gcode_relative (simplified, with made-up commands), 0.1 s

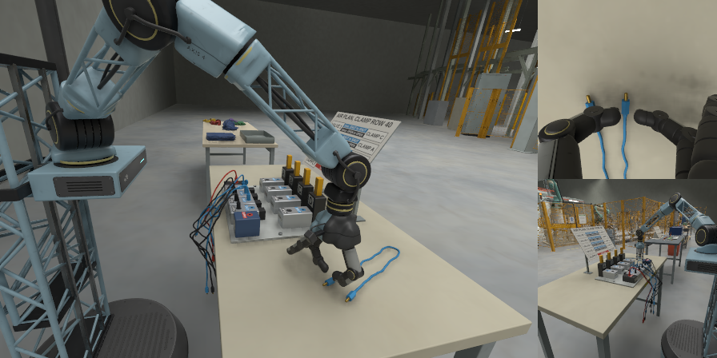R 710 -381 887, 1 -3 -100, -35 94 -3, 18, tips 0 -22 158, 30 122 159, 0 19 160, -30 123 158. Base. Camera 417 -839 1309, 24 92 -32, 97 -23 5

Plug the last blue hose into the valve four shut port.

G91 G1 X0.1 Y0.9 Z-2.2
